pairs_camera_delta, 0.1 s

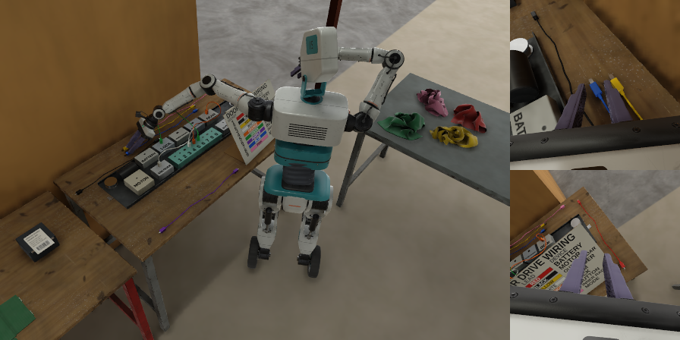R 213 -496 2072, -46 19 86, 88 13 45, 31. L -662 -113 2108, -66 71 26, -46 -65 60, 35. Base. Camera 1496, 5 -69 -72

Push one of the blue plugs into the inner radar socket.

R: position x=+0 y=+0 z=+0 | L: position x=-8 y=+11 z=+7 rotation rx=-0.2 ry=+2.4 rz=+2.5 | base forward=+0 left=+0 turn_left=+0.0
